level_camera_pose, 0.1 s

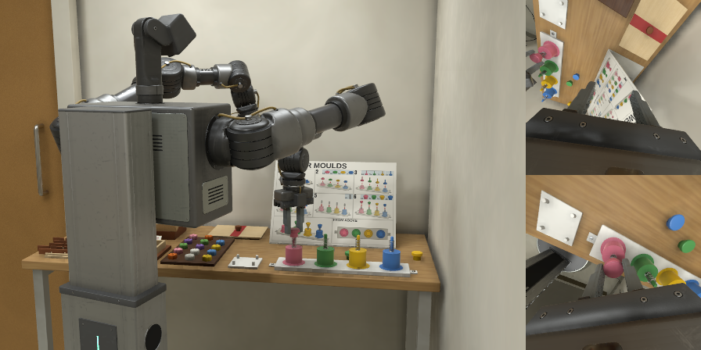R 88 457 1702, 0 100 1, 86 -1 51, 32. L -13 273 1975, 25 97 1, -5 0 100, 63. Base. Camera 574, 0 17 99, 100 1 0
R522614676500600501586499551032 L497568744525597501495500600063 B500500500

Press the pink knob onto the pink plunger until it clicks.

R522614675500600500586500551020
